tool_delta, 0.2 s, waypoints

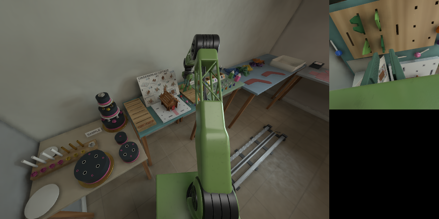R 235 671 1037, 3 100 -1, 58 -3 -81, 26. Base. Camera 1633, 0 71 70, 100 0 0

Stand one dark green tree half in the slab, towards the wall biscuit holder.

R500498513503497507500 B500500500
